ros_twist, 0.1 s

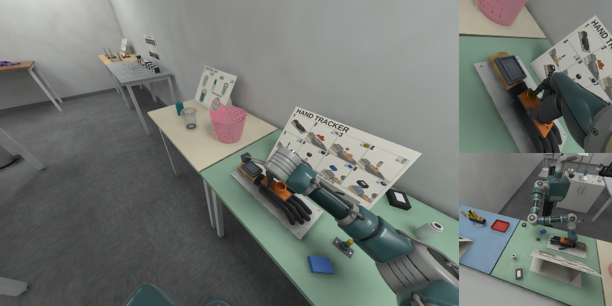R 535 99 869, 0 0 -100, 99 16 0, 19, tips 16 25 124, 14 74 126, 6 44 75, -10 41 66, -21 39 59. Base. Camera 127 42 1347, 64 38 -66, 51 -86 0

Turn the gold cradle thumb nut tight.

twist: {linear: {x: 0.078, y: -0.005, z: 0.003}, angular: {x: 0.00, y: 0.00, z: 0.00}}
gripper: {position: 0.016}
thumb: {thumb_x: 0.000, thumb_y: 0.000, thumb_z: 0.000}
index: {index_x: 0.000, index_y: 0.000, index_z: 0.000}
middle: {middle_x: 0.000, middle_y: 0.000, middle_z: 0.000}
ring: {ring_x: 0.000, ring_y: 0.000, ring_z: 0.000}
little: {little_x: 0.000, little_y: 0.000, little_z: 0.000}
cmd_vel: {linear: {x: 0.000, y: 0.000}, angular: {z: 0.00}}
